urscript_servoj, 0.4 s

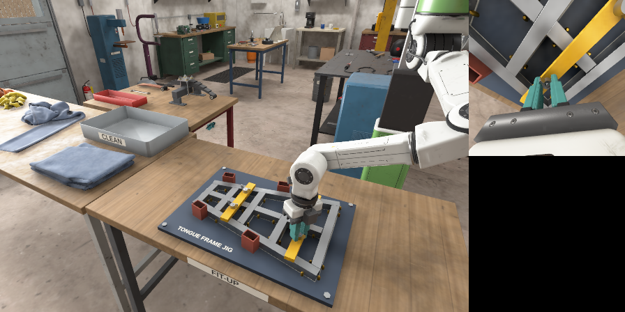R joints -19 79 117 104 109 67 37, 771 -214 66, 0 0 -100, -79 62 0, 19. Torso joints 539. Base. Camera 1355 -92 658, -75 -43 -50, -49 87 -1
servoj([-0.3370, 1.3708, 2.0495, 1.8213, 1.9031, 1.1706, 0.6371])
rq_move(203)
set_torso([0.539])
set_base([0.000, 0.000, 0.0000])

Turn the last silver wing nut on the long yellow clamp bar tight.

servoj([-0.3385, 1.3743, 2.0536, 1.8260, 1.9107, 1.1674, 0.6547])
rq_move(141)
set_base([0.000, 0.000, 0.0002])
